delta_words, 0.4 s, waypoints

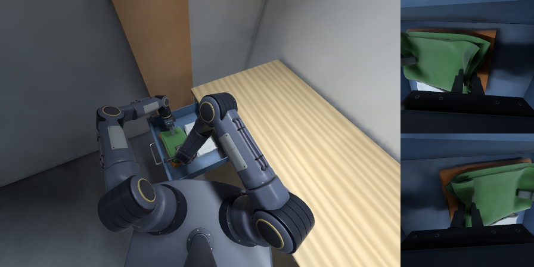R -108 852 337, -16 92 35, -39 -39 84, 13. L -181 853 494, 17 92 -35, -39 39 83, 13. Base. Head 6 60. Camera 1555, 0 87 50, 100 0 0

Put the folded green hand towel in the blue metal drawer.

R right 2 up 7 near 1 tipaway 0 open 26 L left 1 up 7 away 1 tipaway 0 open 26 B500500500 E501500
